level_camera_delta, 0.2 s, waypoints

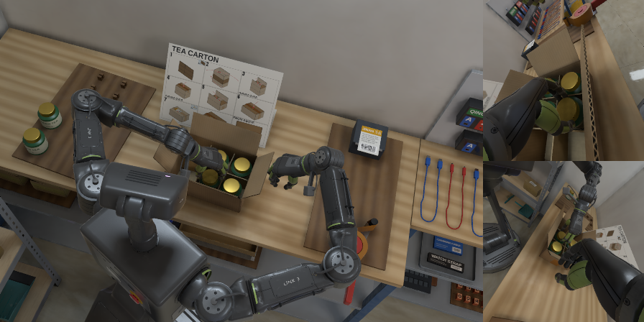R 215 1337 735, 0 100 0, -92 0 39, 18, tips 15 30 125, 21 63 125, 4 63 125, -12 64 121, -28 66 109. L -2 1478 836, -1 100 0, -100 -1 -10, 50, tips 15 -13 124, 24 -77 125, 6 -78 125, -10 -43 56, -22 -42 51. Base. Camera 1582, 6 85 52, 100 -7 0

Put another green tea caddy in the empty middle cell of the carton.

R501500500t500500500i500500500m500500500r500500500l500501500 L499456501500500500508t500505500i500494500m500494500r500501500l501500501 B500500500
